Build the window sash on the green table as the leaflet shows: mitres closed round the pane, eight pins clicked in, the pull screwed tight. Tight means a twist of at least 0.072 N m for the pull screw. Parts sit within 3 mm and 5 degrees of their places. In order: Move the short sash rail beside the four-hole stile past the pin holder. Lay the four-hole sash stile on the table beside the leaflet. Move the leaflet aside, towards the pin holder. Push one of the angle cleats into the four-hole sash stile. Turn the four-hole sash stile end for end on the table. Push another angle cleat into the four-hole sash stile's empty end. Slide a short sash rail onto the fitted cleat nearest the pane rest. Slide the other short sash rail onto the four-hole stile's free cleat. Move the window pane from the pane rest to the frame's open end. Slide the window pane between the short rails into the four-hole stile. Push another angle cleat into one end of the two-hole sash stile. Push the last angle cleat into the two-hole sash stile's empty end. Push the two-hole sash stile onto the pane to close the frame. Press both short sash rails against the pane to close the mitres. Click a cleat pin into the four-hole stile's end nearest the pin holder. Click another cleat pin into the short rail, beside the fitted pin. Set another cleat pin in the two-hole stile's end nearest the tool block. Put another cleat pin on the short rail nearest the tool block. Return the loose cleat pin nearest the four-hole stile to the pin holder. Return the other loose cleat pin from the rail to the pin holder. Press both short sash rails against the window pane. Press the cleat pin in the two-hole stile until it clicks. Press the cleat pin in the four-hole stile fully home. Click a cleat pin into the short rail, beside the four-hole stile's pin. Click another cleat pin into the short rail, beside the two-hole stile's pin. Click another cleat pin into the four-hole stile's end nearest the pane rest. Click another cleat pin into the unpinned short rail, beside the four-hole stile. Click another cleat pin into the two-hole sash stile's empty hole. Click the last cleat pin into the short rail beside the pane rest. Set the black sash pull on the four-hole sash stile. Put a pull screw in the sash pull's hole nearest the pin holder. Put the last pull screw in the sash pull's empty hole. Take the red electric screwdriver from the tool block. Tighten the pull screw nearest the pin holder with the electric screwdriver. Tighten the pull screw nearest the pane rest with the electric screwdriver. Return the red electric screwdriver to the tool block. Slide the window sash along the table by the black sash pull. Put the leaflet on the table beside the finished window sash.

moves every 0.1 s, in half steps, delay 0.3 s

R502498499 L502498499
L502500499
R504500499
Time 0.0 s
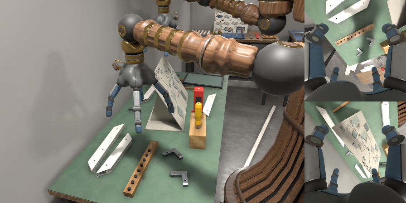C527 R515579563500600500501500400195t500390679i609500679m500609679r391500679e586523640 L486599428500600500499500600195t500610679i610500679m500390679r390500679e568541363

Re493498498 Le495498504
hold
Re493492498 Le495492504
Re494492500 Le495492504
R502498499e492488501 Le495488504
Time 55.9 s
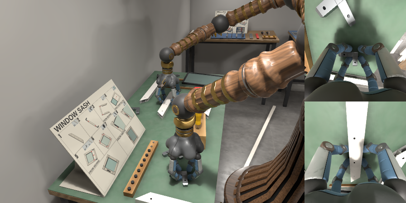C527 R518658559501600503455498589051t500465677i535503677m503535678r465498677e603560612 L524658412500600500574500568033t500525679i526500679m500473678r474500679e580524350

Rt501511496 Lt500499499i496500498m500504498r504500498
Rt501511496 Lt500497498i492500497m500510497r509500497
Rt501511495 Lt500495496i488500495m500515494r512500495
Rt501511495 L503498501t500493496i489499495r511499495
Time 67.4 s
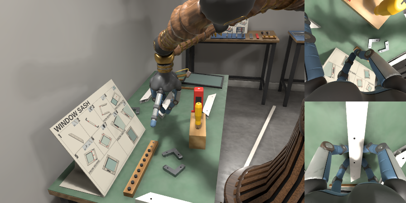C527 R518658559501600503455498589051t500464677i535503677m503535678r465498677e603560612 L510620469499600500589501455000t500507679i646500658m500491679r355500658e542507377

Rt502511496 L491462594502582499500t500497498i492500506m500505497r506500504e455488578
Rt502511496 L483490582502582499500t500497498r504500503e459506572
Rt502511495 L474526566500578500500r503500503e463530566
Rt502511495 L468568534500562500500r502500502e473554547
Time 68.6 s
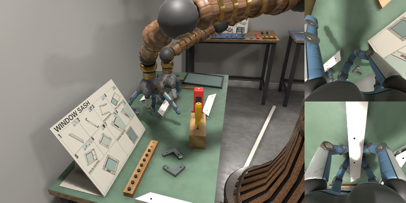C527 R518658559501600503455498589051t500464677i535503677m503535678r465498677e603560612 L494644499501600500472500404000t500507679i632500669m500492679r368500668e521520412

Rt502511495
Rt502511496
Rt502511496
Rt502511496
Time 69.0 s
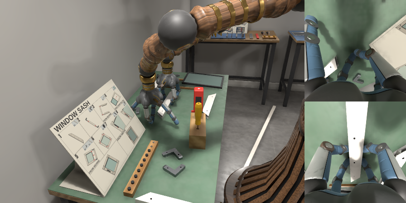C527 R518658559501600503455498589051t500465677i535503677m503535678r465498677e603560612 L493654500500600500468500405000t500508678i632500669m500492679r368500668e521529415

Rt502511496
Rt502511496 L504496499t500498499m500503498
Rt502511496 L509476495500504500500t500504500i503500497m500497499r497500498
Rt502511495 L513452489500506500500t500515501i510500493m500486501r490500493
Rt502511495 L519426482500508500500t500521502i513500490m500479501r487500490e504448473
Rt502511496 L525406475500512500500t500517500i510500492r490500491e508430465
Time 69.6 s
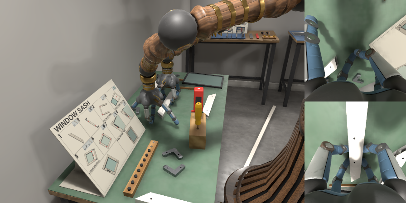C527 R518658559501600503455498589051t500465677i535503677m503535678r465498677e603560612 L493654500500600500468500405000t500508678i632500669m500491678r368500668e521529415

Rt502511496 L529392469500512500500e514424458
Rt502511496e494502490 L529390465499508498500t500502499i504500496m500496500r495500496e521424455
Rt502511496 L529394452499496498500r495500496e530428445
Rt502511496 L531402436499480498500m500501500e541434435
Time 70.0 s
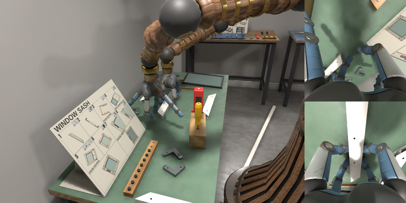C527 R518658559501600503455498589051t500465677i535503677m503535678r465498677e603560612 L496639496499600500462500407033t500527679i643500660m500474679r357500661e522517408

Rt502511495 L530420417499460498500i504500496e553442426
Rt502511495 L529438403499444498500t500499500e562452422
Rt502511496 L527456397499432498500m500501500e568464422
Rt502511496 L523470394499424498500i503500497e572474425
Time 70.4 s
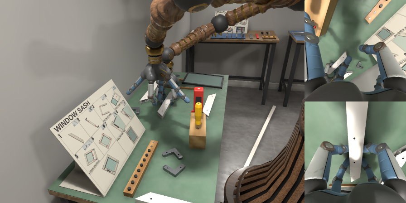C527 R518658559501600502455498589051t500465677i535503677m503535678r465498677e603559612 L502616485499600501466500406039t500529678i643500660m500471679r355500658e530500394

Rt502511496 L521480395501420497500e574480430
Rt502511496 L523484399501420497500e574482437
Rt502511496 L522494408499420498500e567490446
Rt502511495 L521504421500422500500i503500497e555502459
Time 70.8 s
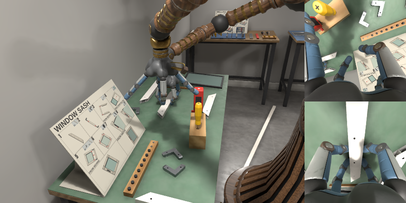C527 R518658559501600503455498589051t500465677i535503677m503535678r465498677e603560612 L508606462499600500515500401037t500528678i643500660m500472679r354500657e546490376

Rt502511495 L521522438498422501500e538516470
Rt502511495 L521538455499422498500e524528478
Rt502511496 L520558475500422500500i503500497e509546484
Rt502511496 L517574489498422501500e493562492
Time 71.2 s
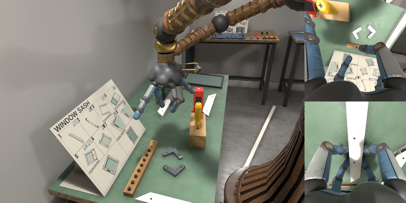C527 R518658559501600503455498589051t500465677i535503677m503535678r465498677e603560612 L512604442499600501570501428037t500528678i642500661m500472679r354500657e563487362

Rt502511496 L520590507500424500500i503500497
Rt502511496 L521598520500426500500i503500497
Rt502511496 L519590521498434501500i503500497
Rt502511496 L515576518499444503500i503500497e490584508
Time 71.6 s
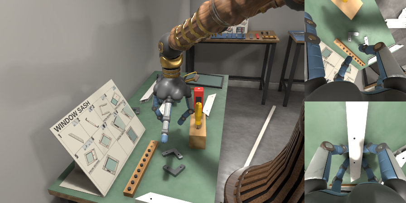C527 R518658559501600503455498589051t500465677i535503677m503535678r465498677e603560612 L516617435500600500598500482037t500528678i640500663m500472679r354500657e566496358

Rt502511495 L513556516501458502500i503500497e496562506
Rt502511495 L509536512501472502500i504500496
Rt502511495 L504516505501486502500
Rt502511496 Li506500495
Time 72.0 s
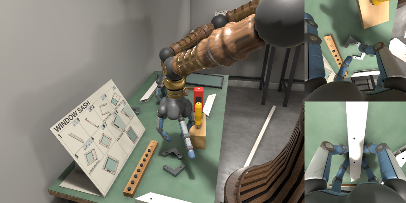C527 R518658559501600503455498589051t500465677i535503677m503535678r465498677e603560612 L519637439500600500594500533037t500528678i638500664m500472679r354500657e564517359

Rt502511496
Rt502511496
Rt502511496 Li505500496
Rt502511496 Li505500496
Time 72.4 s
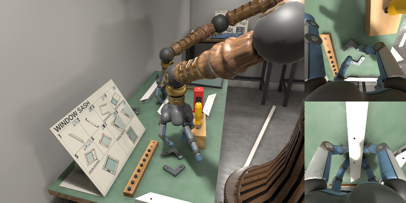C527 R518658559501600503455498589051t500465677i535503677m503535678r465498677e603560612 L520643440500600500589500545037t500528678i637500665m500472679r354500657e564523359

Rt502511496 L503502501i505500496
Rt502511496 L500518500497502499500i505500496
Rt502511495 L497538497497504499500
Rt502511495 L497552497
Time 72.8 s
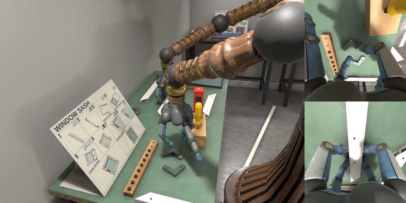C527 R518658559501600503455498589051t500465677i535503677m503535678r465498677e603560612 L520643440499600500589500545037t500528678i641500662m500472679r354500657e564523359

Rt502511495 L499554498e492536512
Rt502511496 L502544499i502500498
Rt502511496 L503530501
Rt502511496 L505514502
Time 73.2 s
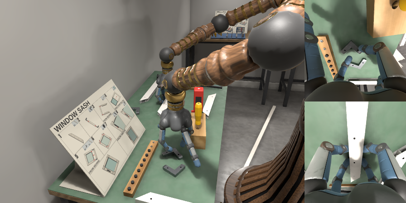C527 R518658559501600503455498589051t500465677i535503677m503535678r465498677e603560612 L519651440500600499590500543037t500528678i644500659m500472679r354500657e563528361

Rt502511496
Rt502511496 Li503500497
Rt502511496 Lt500500501
Rt502511495 Lt500498501i502500498m500502501
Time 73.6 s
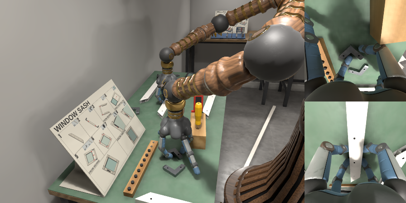C527 R518658559501600503455498589051t500465677i535503677m503535678r465498677e603560612 L519658440500600499590500544036t500528678i644500660m500472679r354500657e562533362

Rt502511495 Lt500496500m500505500
Rt502511496 Lt500495500
Rt502511496 Lt500495500m500506500
Rt502511496 Lt500496500m500505500
Rt502511496 Lt500495500m500505500
Rt502511496 Lt500495500m500505500
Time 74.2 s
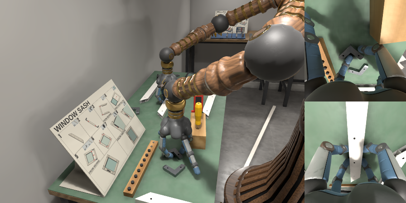C527 R518658559501600503455498589051t500465677i535503677m503535678r465498677e603560612 L519658440500600499590500544029t500524679i643500660m500476679r354500657e562533362

Rt502511496 Lt500495500m500505500
Rt502511495 Lt500495500m500505500
Rt502511495 Lt500497498m500505497r501500501
Rt502511495 Lt500492495i499500500m500512493r504500503
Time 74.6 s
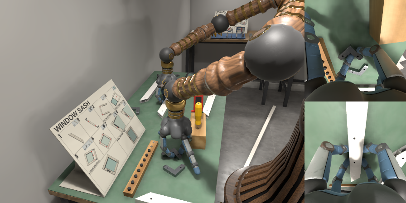C527 R518658559501600503455498589051t500465677i535503677m503535678r465498677e603560612 L519658440500600499590500543018t500519679i643500660m500481679r354500657e562533362

Rt502511496 Lt500487491i496500504m500519487r508500507
Rt502511496 L502498499i493500506m500520488r508500506
Rt502511496 L502480499t500487492i493500505r508500506
Rt502511496 L501456502500504500500i493500505r508500506
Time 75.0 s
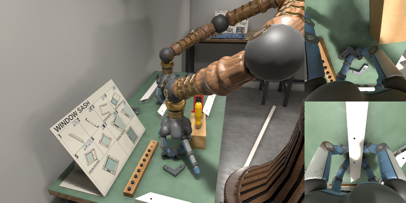C527 R518658559501600503455498589051t500465677i535503677m503535678r465498677e603560612 L519658440500600499590500543014t500517679i642500661m500483679r355500659e562533362

Rt502511496 L505432509500514500500t500487493i493500504r508500505e492448495
Rt502511496 L507418519500528500500i493500504r508500505e480434504
Rt502511496 L504416539500552500500i493500504r508500505e462428519
Rt502511495 L500424560500572500500i492500505r508500505e444430537
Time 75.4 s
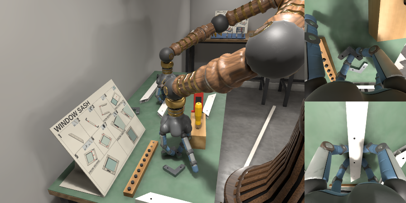C527 R518658559501600503455498589051t500465677i535503677m503535678r465498677e603560612 L519654440500600499591500542013t500516678i633500668m500484678r365500666e563530361

Rt502511495 L492434578499578498500i493500504r509500505e429442554
Rt502511496 L484440590499580498500e424454568
Rt502511496 L475444600499580498500e421458578
Rt502511496 L472446605501580497500i498500501r503500501e424464586
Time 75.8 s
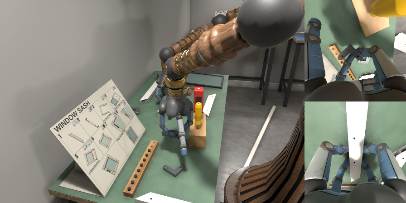C527 R518658559501600503455498589051t500465677i535503677m503535678r465498677e603560612 L519636448499600500600501506013t500516678i624500673m500484678r375500673e555514364

Rt502511496 L470446606502580499500e431466587
Rt502511495 L470448606500580500500r503500501e437472587
Rt502511495 L470452606500580500500e442482593
Rt502511496 L470456604502580499500e451488588
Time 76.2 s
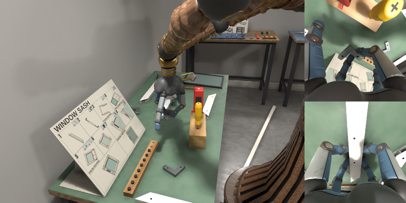C527 R518658559501600502455498589051t500464677i535503677m503535678r465498677e603560612 L514624469500600499584499446013t500516678i620500676m500484678r382500676e539504381

Rt502511496 L466474595502580499500e456500586
Rt502511496 L465502580500576500500e461520577
Rt502511496 L463548549501566502500e470548561
Rt502511495 L465588516503554501500e483566533
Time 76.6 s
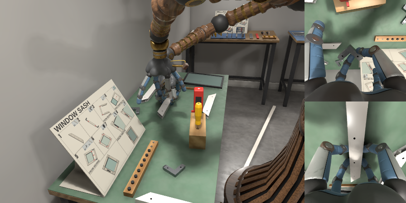C527 R518658559501600503455498589051t500465677i535503677m503535678r465498677e603560612 L506613493501600499537499407013t500516678i619500676m500484678r384500677e526498401

Rt502511495e495502491 L472610487503538501500e491576516
Rt502511496 L476614473501524502500e498576505
Rt502511496 L480608471501518504500e500572506
Rt502511496 L487600477501514504500e502570510
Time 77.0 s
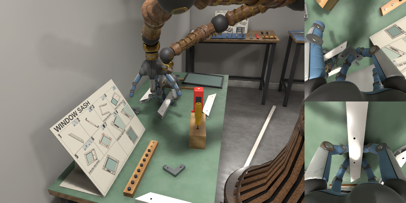C527 R518658559501600502455498589051t500465677i535503677m503535678r465498677e603560612 L498623504501600499486499401013t500516678i619500676m500484678r384500677e520506413

Rt502511496 L495578491501508502500e500558517
Rt502511496 L503554501e498540518
Rt502511496 L505528502499500503500e499526513
Rt502511495 Le500510504
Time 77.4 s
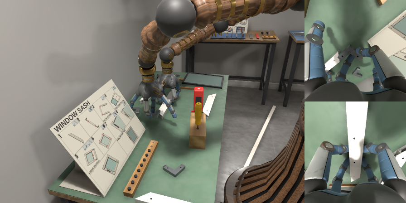C527 R518658559501600503455498589051t500465677i535503677m503535678r465498677e603560612 L493647499501600500470500405013t500516678i619500676m500484678r384500677e520521415

Rt502511495 L504498500501500502500
Rt502511495
Rt502511496
Rt502511496
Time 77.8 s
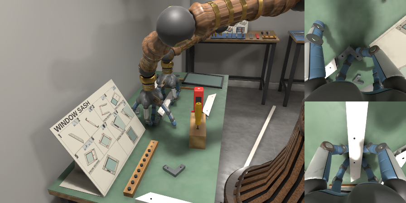C527 R518658559501600502455498589051t500465677i535503677m503535678r465498677e603560612 L493655500500600499468499405013t500516678i619500676m500484678r384500677e520527417

Rt502511496 L501498502
Rt502511496 L500506511501500497500
Rt502511496 L499514520500500494500
Rt502511496 L504510520
Rt502511496 L507502519
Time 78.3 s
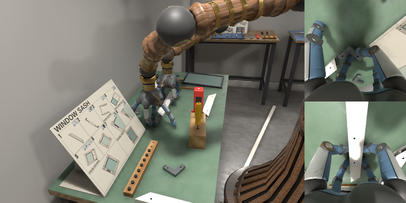C527 R518658559501600503455498589051t500465677i535503677m503535678r465498677e603560612 L493655500500600500468500405013t500516678i619500676m500484678r384500677e520527417

Rt502511495 L508498516
Rt502511495 L508496514
Rt502511495 L508496514
Rt502511496 L510498513
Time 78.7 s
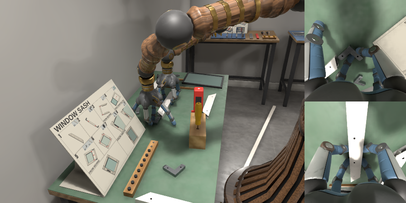C527 R518658559501600502455498589051t500464677i535503677m503535678r465498677e603560612 L493657504503600499468500405013t500516678i619500676m500484678r384500677e519530421

Rt502511496 L510498513
Rt502511496 L508498516
Rt502511496 L510498520e494502524
Rt502511496 L511498523
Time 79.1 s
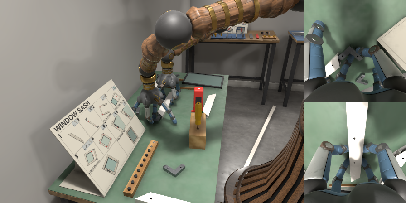C527 R518658559501600503455498589051t500465677i535503677m503535678r465498677e603560612 L494657507503600499468500405013t500516678i619500676m500484678r384500677e518530423

Rt502511496 L510498526
Rt502511495 L510498526
Rt502511495 L508496516
Rt502511496
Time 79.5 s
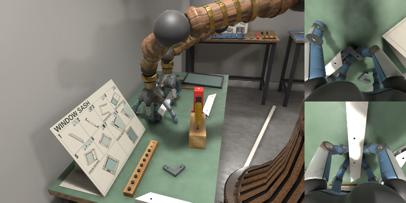C527 R518658559501600503455498589051t500465677i535503677m503535678r465498677e603560612 L496657511503600499468500405013t500516678i619500676m500484678r384500677e517530427

Rt502511496
Rt502511496
Rt502511496 L503498501t500490495m500515492
Rt502511496 Lt500497498m500505497
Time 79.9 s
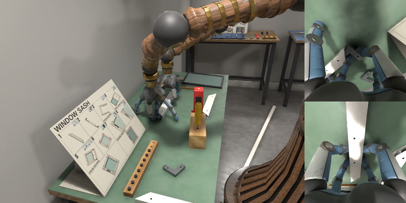C527 R518658559501600503455498589051t500465677i535503677m503535678r465498677e603560612 L497657515503600499468500405013t500516678i619500676m500484678r384500677e517531429

Rt502511496 Lt500501500m500499500
Rt502511495 Lt500501500m500499500
Rt502511495 Lt500501500m500498500
Rt502511495 Lt500502499m500498499
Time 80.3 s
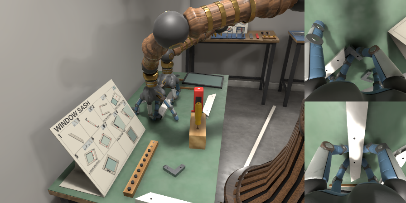C527 R518658559501600502455498589051t500465677i535503677m503535678r465498677e603560612 L497657515503600499468500405014t500517679i619500676m500483678r384500677e517531429

Rt502511496 Lt500506499i505500497m500494499r494500497
Rt502511496 Lt500509500i515500491m500491500r484500491
Rt502511496 Lt500507501i517500490r480500488
Rt502511496 Li516500489r480500487
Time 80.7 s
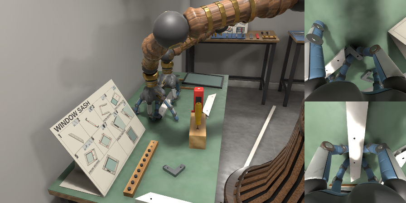C527 R518658559501600503455498589051t500465677i535503677m503535678r465498677e603560612 L497657515503600499468500405019t500520678i619500676m500481678r384500677e517531429

Rt502511496 L502498499504500499500i512500491m500497501r485500489
Rt502511496 L503494497517500495500i508500493m500497502
Rt502511495 L503490492535500491500i509500492m500497502r495500496
Rt502511495 L503486486549498487500i505500496r497500498e549548389
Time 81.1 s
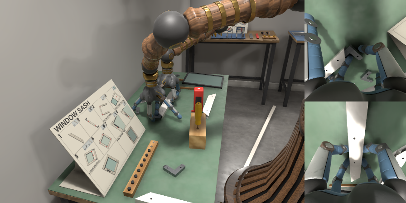C527 R518658559501600503455498589051t500465677i535503677m503535678r465498677e603560612 L497657515503600500468501405034t500527679i637500665m500474678r362500664e517531429

Rt502511495 L507486484554498485500i505500496m500500499e563564387
Rt502511496 L517490489544500487500m500501499r499500499
Rt502511496 L526496496529500491500
Rt502511496 L525498514514498497500
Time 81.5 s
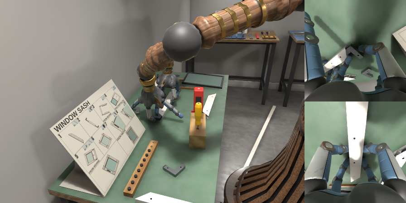C527 R518658559501600503455498589051t500465677i535503677m503535678r465498677e603560612 L497655514511596527470529409037t500528679i644500660m500471680r354500658e523537412

Rt502511496 L518500525
Rt502511496 L512500525
Rt502511496 L511498522
Rt502511495 L509498518
